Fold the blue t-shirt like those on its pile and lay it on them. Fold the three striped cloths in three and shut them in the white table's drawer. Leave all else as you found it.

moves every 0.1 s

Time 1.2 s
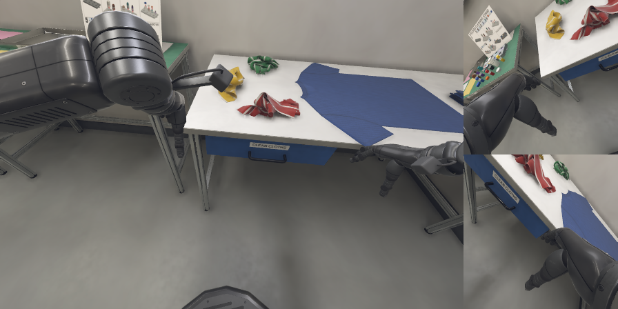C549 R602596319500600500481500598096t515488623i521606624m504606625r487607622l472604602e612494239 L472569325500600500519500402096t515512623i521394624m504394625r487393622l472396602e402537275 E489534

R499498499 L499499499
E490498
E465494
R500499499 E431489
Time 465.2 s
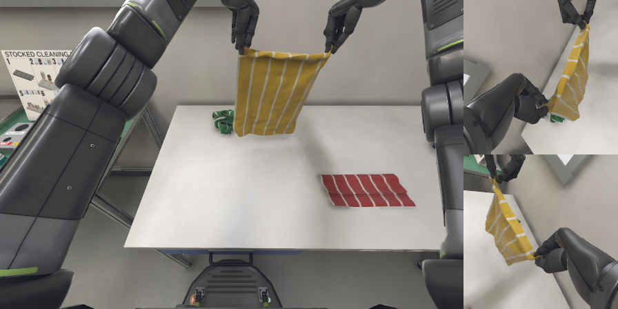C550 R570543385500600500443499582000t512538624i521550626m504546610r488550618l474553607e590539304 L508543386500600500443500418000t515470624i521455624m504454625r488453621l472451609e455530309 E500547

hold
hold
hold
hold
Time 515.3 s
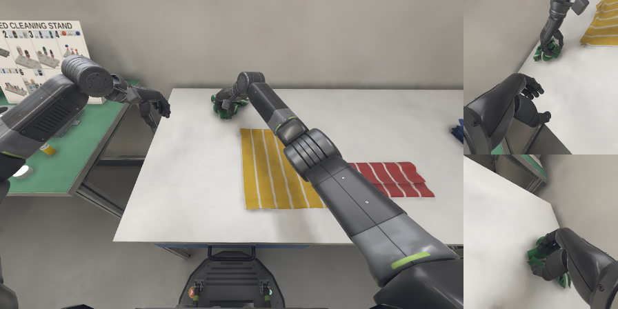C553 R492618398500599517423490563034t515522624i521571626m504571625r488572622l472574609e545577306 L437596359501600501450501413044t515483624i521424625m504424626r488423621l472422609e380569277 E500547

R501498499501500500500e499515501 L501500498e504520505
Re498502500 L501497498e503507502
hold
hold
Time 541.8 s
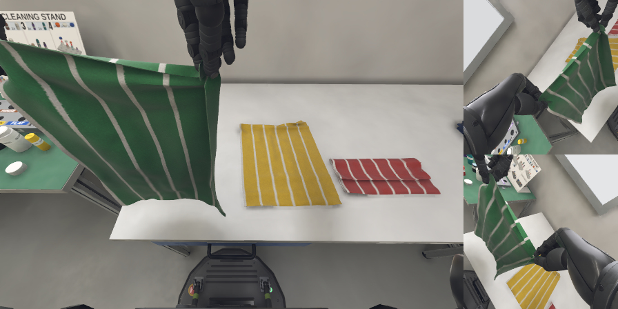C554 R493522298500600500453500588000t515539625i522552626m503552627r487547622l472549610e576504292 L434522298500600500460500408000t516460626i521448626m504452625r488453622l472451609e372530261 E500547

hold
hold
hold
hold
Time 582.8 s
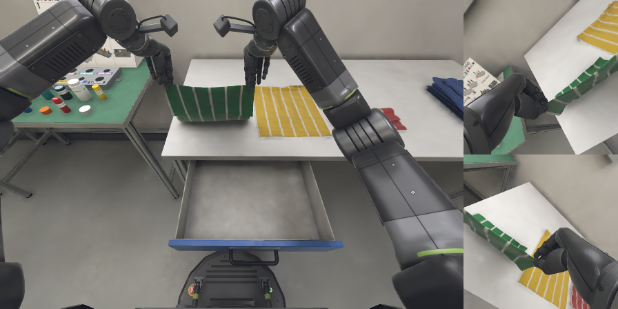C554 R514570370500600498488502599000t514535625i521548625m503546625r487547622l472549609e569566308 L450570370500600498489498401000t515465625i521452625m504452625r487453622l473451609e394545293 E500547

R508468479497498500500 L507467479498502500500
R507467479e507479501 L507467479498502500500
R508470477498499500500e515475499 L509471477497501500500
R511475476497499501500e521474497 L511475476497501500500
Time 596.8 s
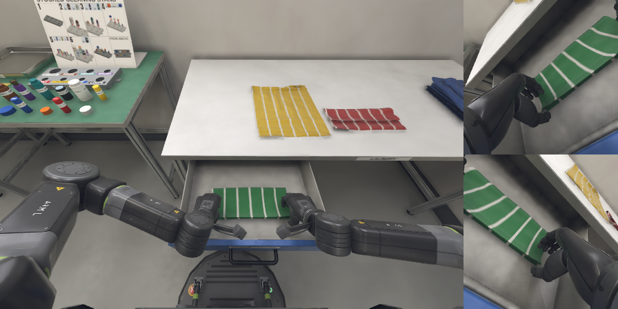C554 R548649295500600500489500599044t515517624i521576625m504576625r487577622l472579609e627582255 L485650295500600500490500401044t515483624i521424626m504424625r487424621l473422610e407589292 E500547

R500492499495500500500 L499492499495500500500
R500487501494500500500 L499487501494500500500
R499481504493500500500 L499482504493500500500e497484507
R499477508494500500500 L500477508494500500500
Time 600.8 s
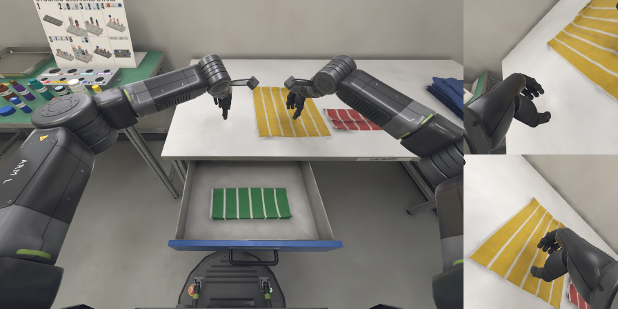C554 R557605380499600500491500600044t515517624i521576625m504576625r487577622l472579609e607565290 L494605380500600500492500400044t515483624i521424626m504424625r487424621l473422610e426557308 E500547

R503500526502500500500 L504500526
R501499513 L501500513502500500500
hold
hold
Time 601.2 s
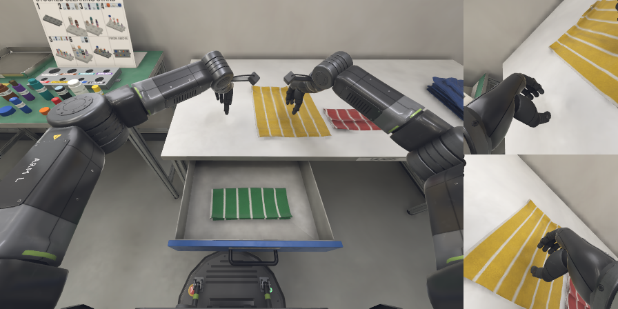C554 R558605385499600502490498600044t515517624i521576625m504576625r487577622l472579609e603565293 L495605385500600501491501400044t515483624i521424626m504424625r487424621l473422610e431558309 E500547

hold
B500499500
B500492500
L500499499 B500479500
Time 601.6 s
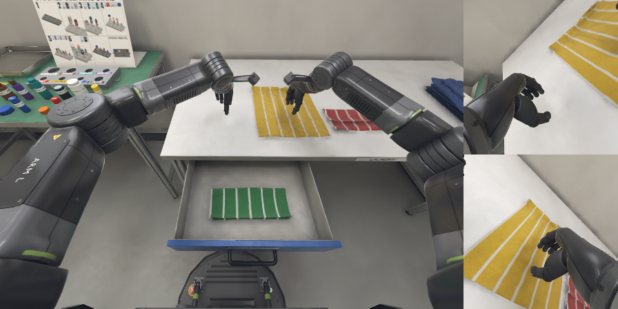C554 R559605385500600502491498600044t515517624i521576625m504576625r487577622l472579609e603565293 L495605385500600502492502400044t515483624i521424626m504424625r487424621l473422610e432558309 E500547

B500465500
B500454499
B500449499
B500449500
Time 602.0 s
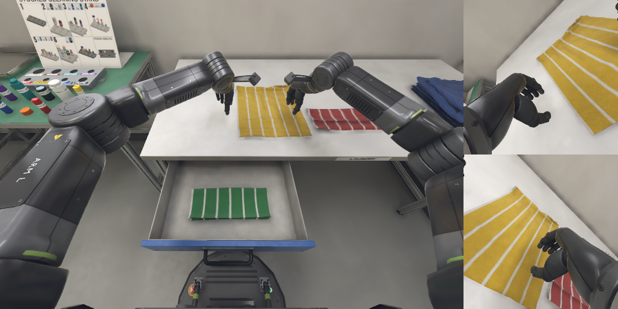C554 R558605385499600502491498600044t515517624i521576625m504576625r487577622l472579609e603565293 L495605385500600502491502400044t515483624i521424626m504424625r487424621l473422610e431558309 E500547

B500454500
B500465500
B500479500
hold
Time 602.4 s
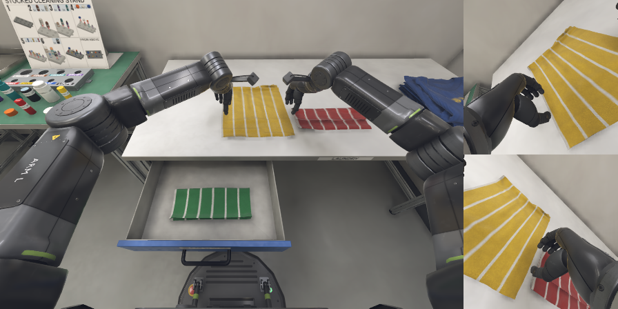C554 R557605385499600502491498600044t515517624i521576625m504576625r487577622l472579609e601565294 L494605385499600502492502400044t515483624i521424626m504424625r487424621l473422610e428558309 E500547

hold
hold
hold
hold
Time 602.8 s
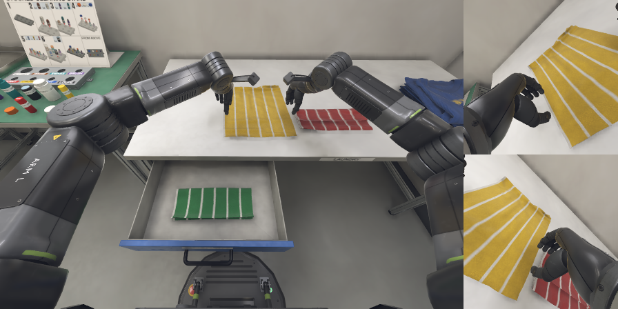C554 R558605385500600502491498600044t515517624i521576625m504576625r487577622l472579609e603565293 L495605385500600502491502400044t515483624i521424626m504424625r487424621l473422610e431558309 E500547

hold
hold
hold
R498502503 L498502502
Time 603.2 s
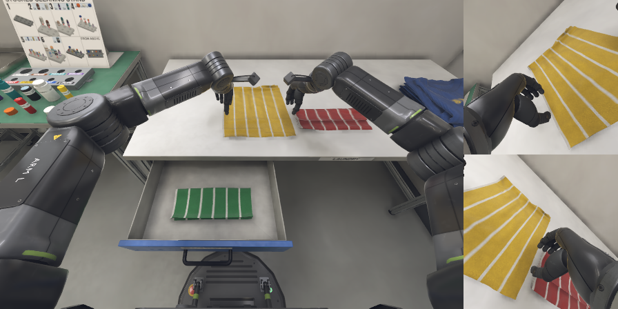C554 R558605385499600502491498600044t515517624i521576625m504576625r487577622l472579609e603565293 L495605385500600502492502400044t515483624i521424626m504424625r487424621l473422610e431558309 E500547

R498506507 L499506505
R498511511 L500511510500499500500
R498514515 L499514513
R497515516 L499515514
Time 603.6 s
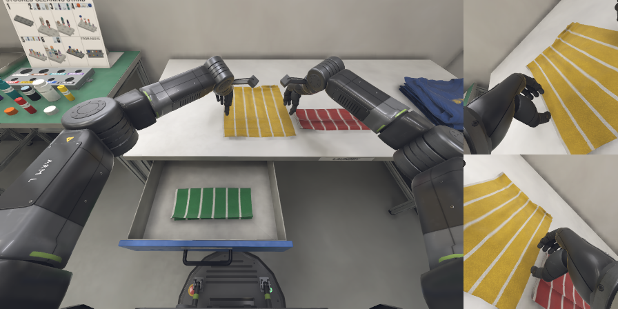C554 R558611391499600501491499600044t515517624i521576625m504576625r487577622l472579609e598567296 L495611390499600501492501400044t515483624i521424626m504424625r487424621l473422610e435560309 E500547

R497514516 L498515513501499499500
R497513512 L498513510
R498512508 L499512506
R499510504501500499500 L499510503
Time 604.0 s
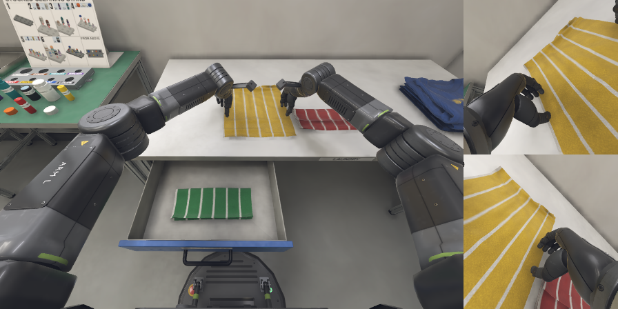C554 R557616396499600501490499600044t515517624i521576625m504576625r487577622l472579609e593569299 L495616394500600502493502400044t515483624i521424626m504424625r487424621l473422610e440563309 E500547

R499510500 L499510500
R499510499 L499510499
R499509499 L499510498
R499506499 L499507499
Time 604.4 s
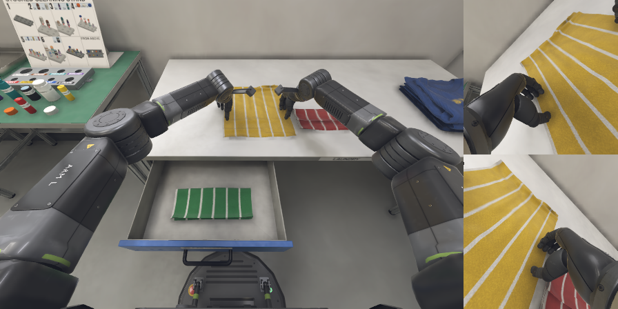C554 R557621396500600502490498600044t514517624i521576625m504576625r487577622l472579609e591571299 L495621394500600502493502400044t514483624i521424626m504424625r487424621l473422610e441566308 E500547

R499504498 L499504499
R499504499t501500500 L499504499
Lt501500500
hold
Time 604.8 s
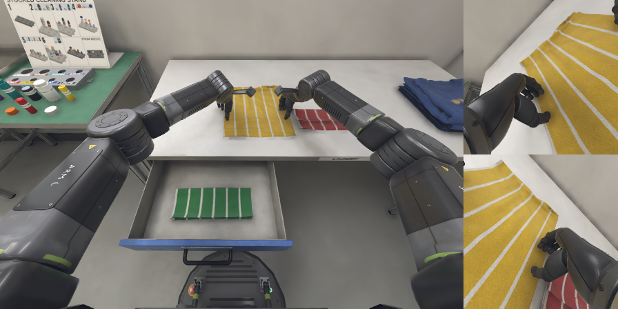C554 R557622397500600502490498600044t514517624i521576625m504576625r487577622l472579609e591571300 L495622395500600502493502400044t514482624i521424626m504424625r487424621l473422610e442567309 E500547

hold
Rt501505500i500495500m500495500r500495500l500494500 Lt501495500i500506500m500505500r500505500l500503500
hold
Ri500495500m500495500r500495500l500494500 Li500506500m500505500r500505500l500503500
Rt501504500i500495500m500495500r500495500l500494500 Lt501496500i500506500m500505500r500505500l500503500
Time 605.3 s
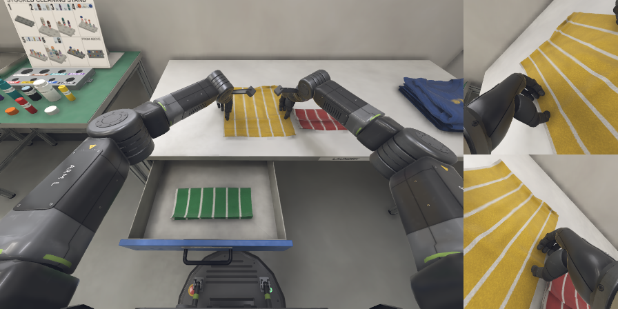C554 R557621397500600502490498600037t514519624i521571625m504571625r487572622l472573609e591571300 L495622395500600502493502400036t514481624i521430626m504429625r487429621l473425610e442567309 E500547

Rt501504500i500495500m500495500r500495500l500495500 Lt501496500i500506500m500505500r500505500l500504500
Rt501504500i500495500m500495500r500495500l500495500 Lt501495500i500506499m500505500r500505500l500504500
Rt501505500i500495500m500495500r500495500l500495500 Li500506499m500505500r500505500l500504500
Rt501505500i500495500m500495500r500495500l500495500 Lt501495500i500505500m500505500r500505500l500505500
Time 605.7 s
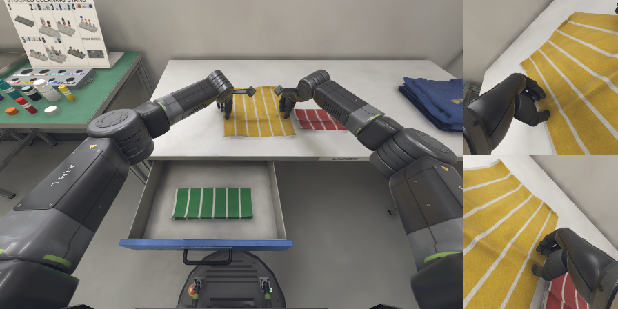C554 R557621397500600502490498600029t514521624i521565625m504565625r487565622l472566609e591571300 L495622395500600502493502400027t514478624i521438625m504435625r487435621l472430610e442567309 E500547

Rt501505500i500495500m500495500r500495500l500495500 Lt501495500m500505500r500505500l500505500
Rt501505500i500495500m500495500r500495500l500495500 Lt501495500i500504500m500505500r500505500l500506500
Rt501505500i500495500m500495500r500495500l500495500 Lt501494500i500505500m500505500r500505500l500506500
Rt501506500i500495500m500495500r500495500l500495500 Lt501494500i500505500m500505500r500505500l500506500
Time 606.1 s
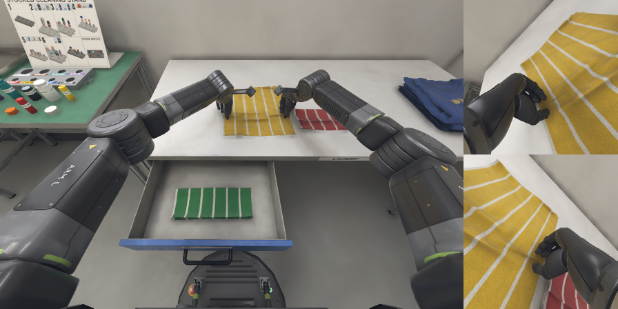C554 R557621397500600502490498600018t515525624i521559626m504559625r487559622l472560609e591571300 L495622395500600502493502400018t514475624i521443625m504441625r487442621l472437610e442567309 E500547

Rt500506500i500494500m500495500r500495500l500495500 Lt501494500i500505500m500505500r500505500l500506500
Rt500506500i500494500m500495500r500495500l500495500 Lt500494500i500506500m500505500r500505500l500506500
Rt500506500i500494500m500495500r500495500l500495500 Lt500494500i500505500m500505500r500505500l500506500
Rt501507500i500494499m500494500r500494500l500495500 Lt500493500i500506499m500506500r500505500l500506499
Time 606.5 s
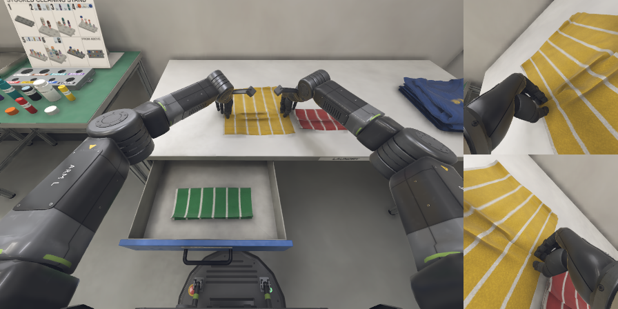C554 R557621397500600502490498600007t514530625i521552626m504553626r487552622l472553609e591571300 L495621395500600502493502400007t514470625i521449626m504447626r487448622l472445610e442566309 E500547

Rt501507499i500494498m500494499r500495500l500496500 Lt501492500m500506500r500505500l501506499
Rm500498499 Lt501494499i499502499m500501499
Rt501510497i499495498m501498498 Lt501488497i499505498m501503498
Rt501512497i499494498m501498499 Lt501485496i499505498m501504498
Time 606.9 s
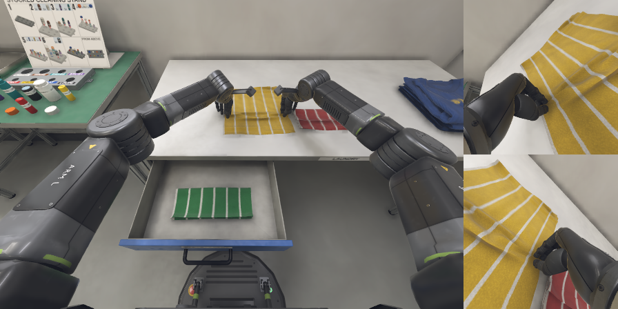C554 R557621397500600502490498600000t515533625i521548625m504549625r487548622l472550609e591571300 L495621395500600502493502400001t515468625i521454624m504450625r487453622l473450609e442566309 E500547

hold
hold
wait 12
R500499497 L498500499
R500494496 L498494498
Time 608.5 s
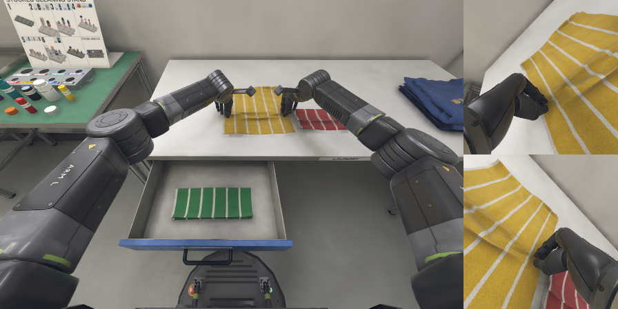C554 R557621396500600502490498600000t515534625i521548625m504549625r487547622l472549609e591571299 L495621395500600502493502400000t515467625i521453624m504452625r487453622l473451609e442566309 E500547

R500486495 L498486497
R499477493 L498477495
R499474492 L499474494500501500500e495486502
R499474492e506487500 L499475494e496485502
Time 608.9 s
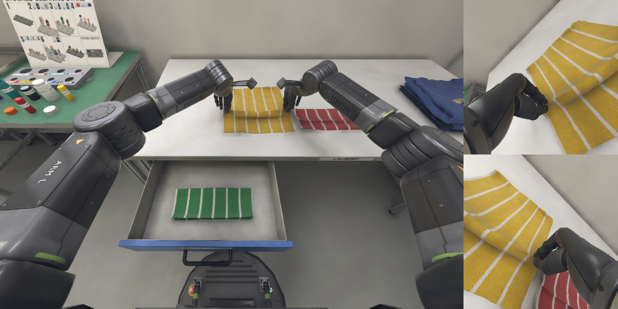C554 R557612394500600502491498600000t515534625i521548625m504549625r487547622l472549609e595569298 L494612393500600502493502400000t515466625i521453624m504452625r487453622l473451609e438562309 E500547

R498473491 L498473493
R497469490 L497470490499501500500
R497466486499500500500 L496466486
R496463484499499500500 L495463484
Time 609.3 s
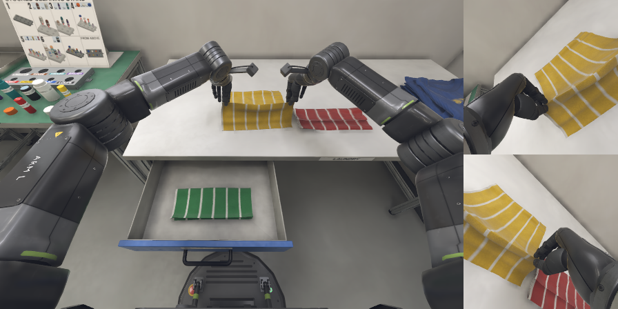C554 R556599389500600502490498600000t515534625i521548625m504549625r487547622l472549609e598563297 L494599388500600501492501400000t515466625i521453624m504452625r487453622l473451609e434556309 E500547

R496462483499499500500 L495462483499501500500
R496463484 L496463484
R497462485499499500500 L496462484e491480498
R496462484 L495463483499501500500e490479497
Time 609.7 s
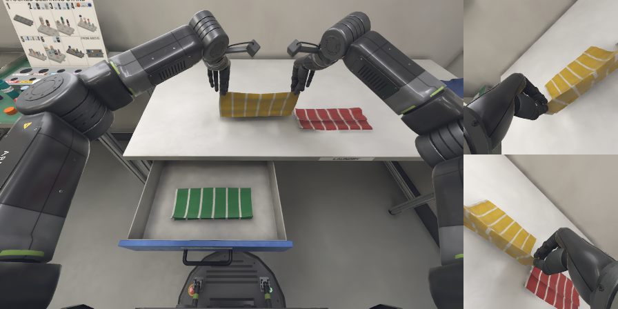C554 R555585383500600501489499599000t515534625i521548625m504549625r487547622l472549609e601557295 L492585383500600501491501400000t515466625i521453624m504452625r487453622l473451609e428548308 E500547

R493464481498499500500 L492465481
R490466478498499500500e502482499 L490466479498501500500
R488468476498499500500 L488468477498501500500
R487468476498499500500 L488468476498501500500
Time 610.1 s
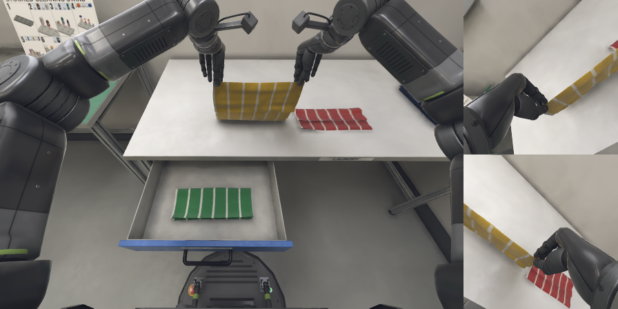C554 R551570373500600499488501599000t515534625i521548625m504549625r487547622l472549609e603550295 L488570373500600499489499401000t515466625i521453625m504452625r487453622l473451609e422541306 E500547

R487468476498499500500 L488469476498501500500
R487469476498498500500 L487469476497502500500
R488469476498498500500 L487469476
R487470476498499500500 L487470476498501500500
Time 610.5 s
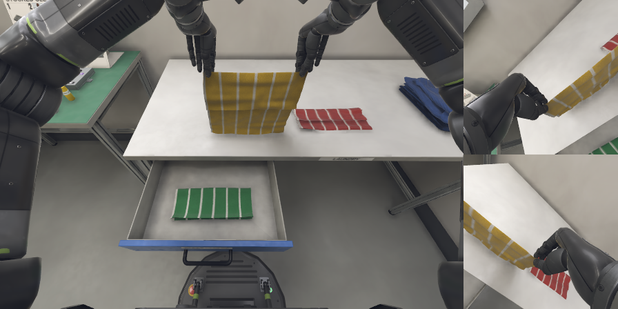C554 R546557363500600496486504599000t515535625i521548625m504549625r487547622l472549609e603544295 L483557363500600496487496401000t515466625i521453625m504452625r487453622l473451609e416536304 E500547

R485479474497499500500 L485480474497501500500e484488491
R482492473497499500500 L483492473497501500500
R480500472497499500500 L481499473497501500500
R480502472497499500500e498497501 L480502472497501500500
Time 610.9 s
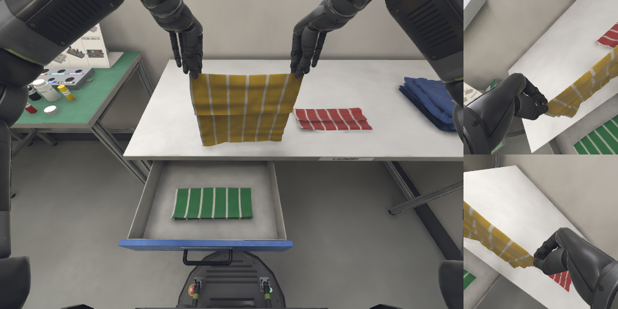C554 R540553354500600493485507599000t515535625i521548625m504549625r487547622l472549609e602541295 L477553353500600493486493401000t515466625i521453625m504452625r487453622l473451609e407533300 E500547

R480503472497499500500e496496502 L479503471497501500500
R480502471497499500500e496496502 L480503471497501500500
R480502471497499500500e493497504 L481503471497501500500
R481503472497499500500 L480503472497501500500
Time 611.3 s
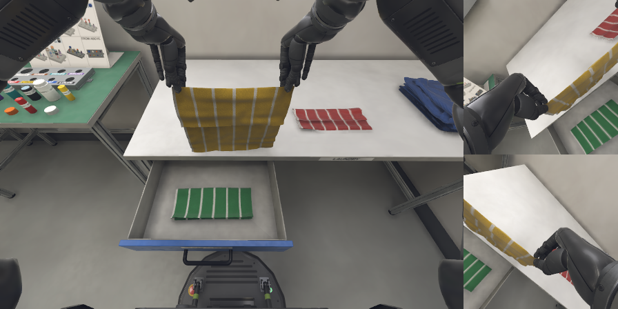C554 R530555340500599489483511598000t515535625i521548625m504549625r487547622l472549609e600540296 L468555339500599489485489402000t515466625i521453625m504452625r487453622l473451609e397535294 E500547

R481503472497499500500e494495503 L480503472497500500500
R480503471497500500500e495488501 L480503471496500500500
R480503471497500500500e493488502 L481503471496501500500
R481504471497499500500e494487501 L481504472497501500500
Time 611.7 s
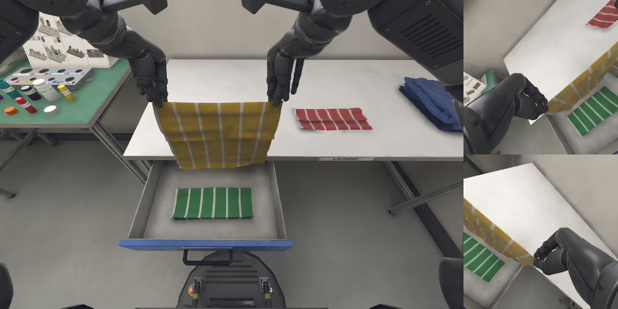C554 R523556329500599485483515597000t515535625i521548625m504549625r487547622l472549609e598536297 L460557329500599485484485402000t515466625i521453625m504452625r487453622l473451609e388537287 E500547

R484507473497499500500e498488499 L484507474497501500500
R488511476497499501500e498493499 L488511476497501500500
R492515478496499501500e498504502 L492514478496501500500
R494517479496499500500e498507503 L494517479496501500500
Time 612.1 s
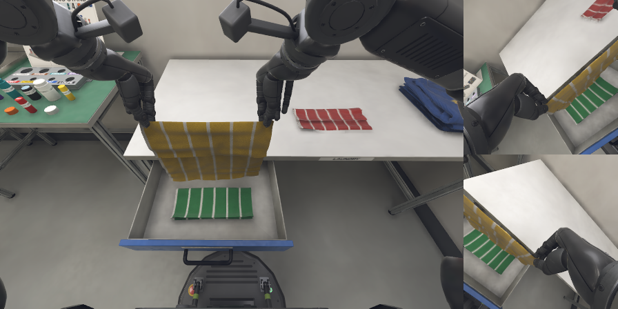C554 R517562318500598480481520596000t515535625i521548625m504549625r487547622l472549609e597533297 L454562318500598480483480404000t515466625i521453625m504452625r487453622l473451609e381540280 E500547

R494518480497499500500 L494519479496501500500
R494518480497499500500 L494518479497501500500
R494519479497499500500 L494519479497501500500
R494518479497499501500 L494518480497501500500
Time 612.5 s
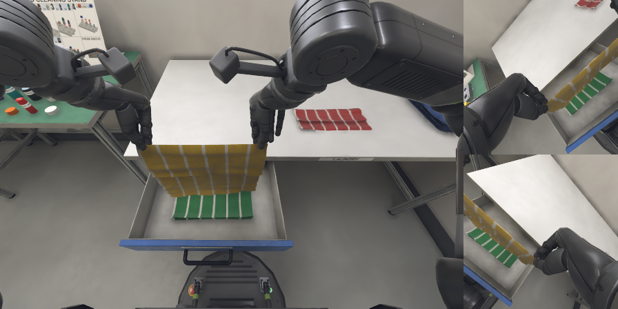C554 R514571309501597476480524595000t515535625i521548625m504549625r487547622l472549609e596537299 L451571309500597476481476405000t515466625i521453625m504452625r487453622l473451609e376544275 E500547

R495518479496499501500 L494518479497501500500
R495518480496499500500 L494517480497501500500
R496514483 L496514484497501499500
R497510488498499500500 L497510488
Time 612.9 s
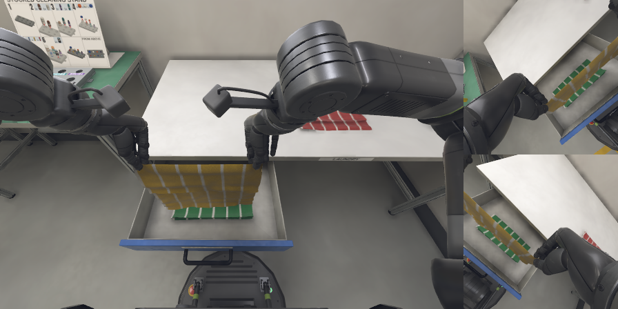C554 R512578302501596472479528594000t515535625i521548625m504549625r487547622l472549609e595540300 L449578302501596471480472406000t515466625i521453625m504452625r487453622l473451609e372548268 E500547

R499505493 L499504493499500500500
L500500497
L501499499
R501499500
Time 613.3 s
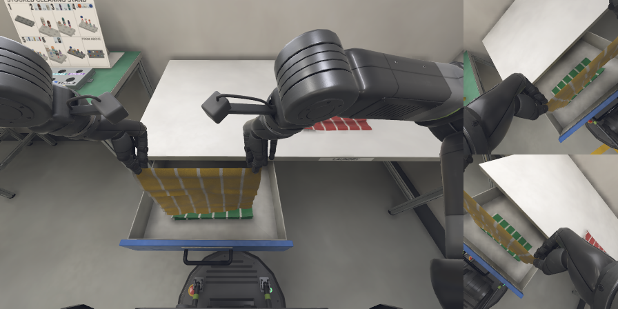C554 R511579301501596471478529593000t515535625i521548625m504549625r487547622l472549609e594541300 L449579300501596471480472406000t515466625i521453625m504452625r487453622l473451609e371548267 E500547

hold
hold
hold
R502499499 L502498499
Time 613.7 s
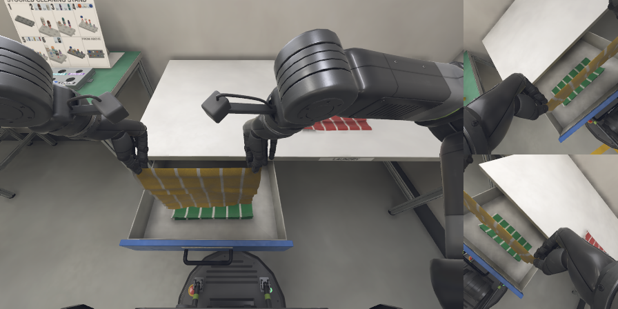C554 R511579301501596471478529593000t515535625i521548625m504549625r487547622l472549609e594541301 L449579301501596471480472406000t515466625i521453625m504452625r487453622l473451609e372548267 E500547

hold
hold
hold
hold
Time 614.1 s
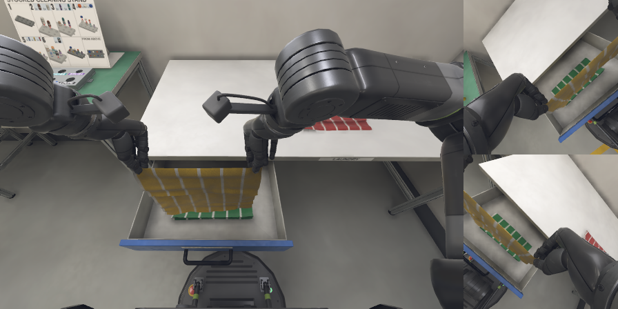C554 R512579301501596471478529593000t515535625i521548625m504549625r487547622l472549609e594541300 L449579301501596471480472406000t515466625i521453625m504452625r487453622l473451609e372548267 E500547

hold
hold
hold
hold
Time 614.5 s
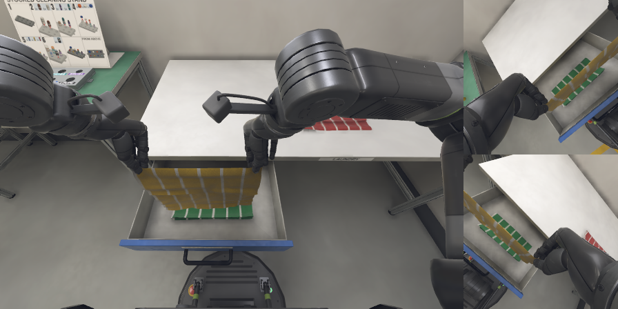C554 R512579301501596471478529593000t515535625i521548625m504549625r487547622l472549609e594541300 L449579301501596471480472406000t515466625i521453625m504452625r487453622l473451609e372548267 E500547

hold
hold
hold
hold
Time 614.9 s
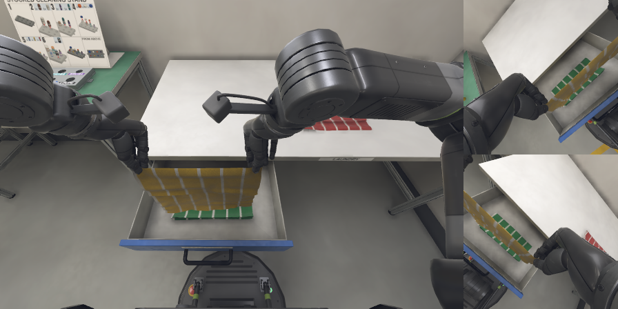C554 R512579301501596471478529593000t515535625i521548625m504549625r487547622l472549609e594541300 L449579301501596471480472406000t515466625i521453625m504452625r487453622l473451609e372548267 E500547

hold
hold
hold
hold
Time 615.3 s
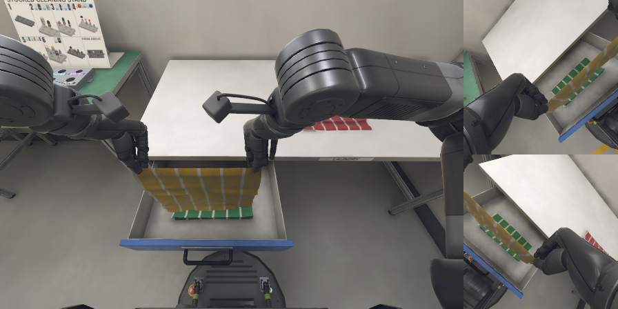C554 R512579301501596471478529593000t515535625i521548625m504549625r487547622l472549609e594541300 L449579301501596471480472406000t515466625i521453625m504452625r487453622l473451609e372548267 E500547

hold
hold
hold
hold
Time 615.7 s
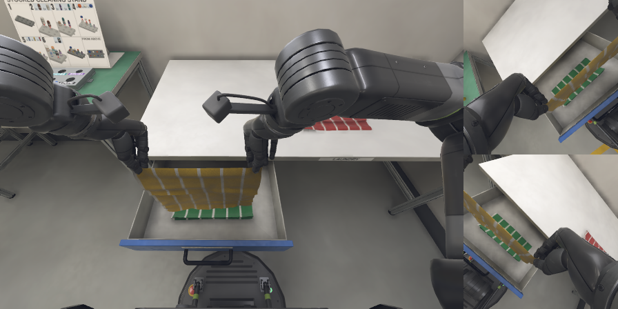C554 R512579301501596471478529593000t515535625i521548625m504549625r487547622l472549609e594541300 L449579301501596471480472406000t515466625i521453625m504452625r487453622l473451609e372548267 E500547

hold
hold
hold
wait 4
L501500499
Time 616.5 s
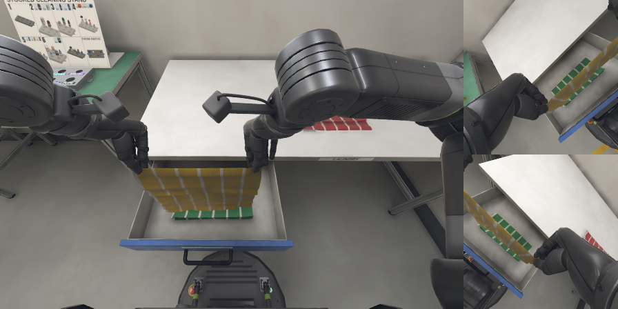C554 R512579301501596471478529593000t515535625i521548625m504549625r487547622l472549609e594541300 L449579301501596471480472406000t515466625i521453625m504452625r487453622l473451609e372548267 E500547

R501502498 L501502498
R502506496 L502506496
R502510493 L502510493
R502513493 L502513492
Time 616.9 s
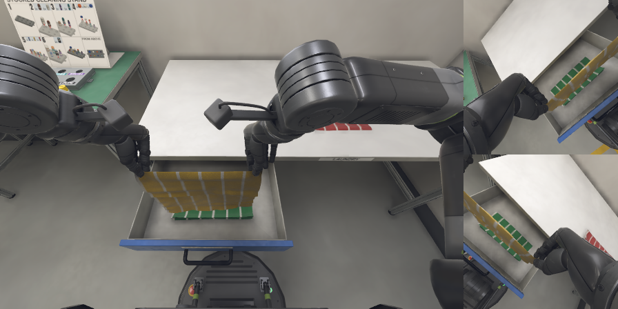C554 R512582300501596471478529593000t515535625i521548625m504549625r487547622l472549609e595543300 L449582299501596471480472406000t515466625i521453625m504452625r487453622l473451609e371549267 E500547

R502514496501501500500 L501513496
R502514501 L501514501501500500500
R501514505502501500500 L501513506502499501500
R501514508 L501513508502499501500
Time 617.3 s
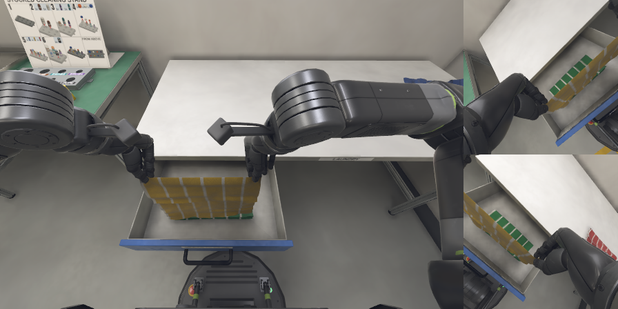C554 R512588300500596472480527594000t515535625i521548625m504549625r487547622l472549609e595547300 L450588300500596472480473406000t515466625i521453625m504452625r487453622l473451609e371552266 E500547

R501513510503501500500 L501513510503499500500
R501514511503501500500 L500514511503499500500
R501514512504501500500 L500514512504498500500
R501515513505501500500e502505499 L501515513505498500500
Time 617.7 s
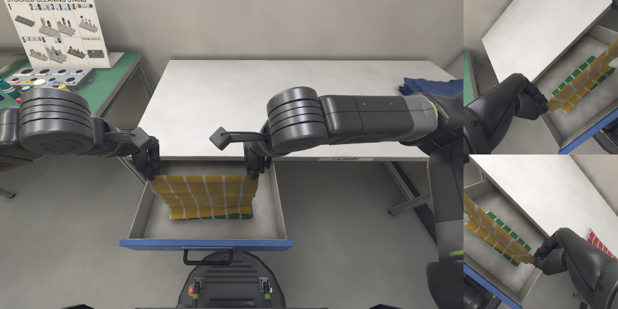C554 R512595305500597476481524595000t515535625i521548625m504549625r487547622l472549609e596551300 L449595305501597476482477404000t515466625i521453625m504452625r487453622l473451609e371555266 E500547

R501514513505502500500 L501514513505499500500
R501514513505502500500 L501514513505499501500
R500515513505502500500 L501515513505498501500
R501515513505501500500 L501514513505498500500
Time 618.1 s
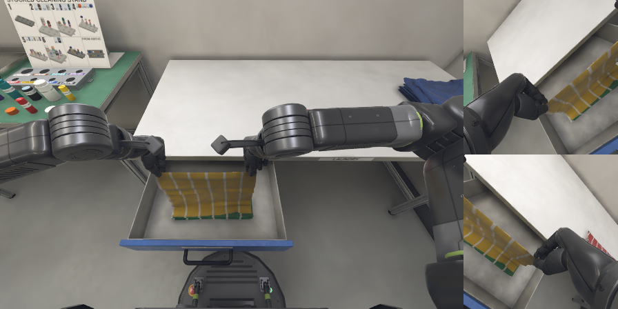C554 R512601312500599483483517597000t515535625i521548625m504549625r487547622l472549609e596553300 L450601311500599483484483403000t515466625i521453625m504452625r487453622l473451609e372558267 E500547

R501514513505501500500 L500514513504499500500e501504501
R501515513504502500500 L500514513505499500500
R500515513504502500500 L501514513505498500500
R501515513505502500500 L501515513505498500500
